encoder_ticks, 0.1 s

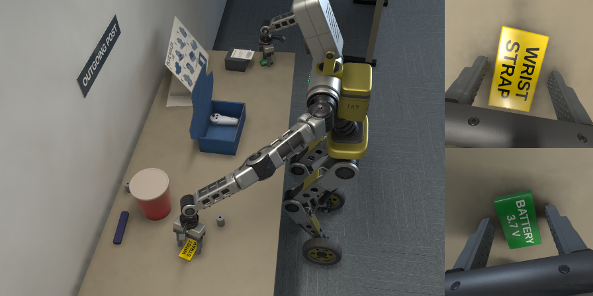R joints 96 82 -121 84 -86 66 -25, 375 -531 17, 0 0 -100, -44 90 0, 61. L joints 83 55 -119 33 -75 59 -124, 479 649 18, 6 25 -96, 97 -23 0, 72. Torso joints 374. Base. Camera 40 1435 1501, 21 -64 -73, -97 -22 -8
3144,2976,671,2999,1067,2795,1763,61,2992,2678,697,2420,1191,2723,634,72,374,0,0,2048

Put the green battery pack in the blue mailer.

3141,2974,670,2997,1068,2789,1762,61,2985,2674,700,2413,1194,2720,631,72,374,0,0,2048
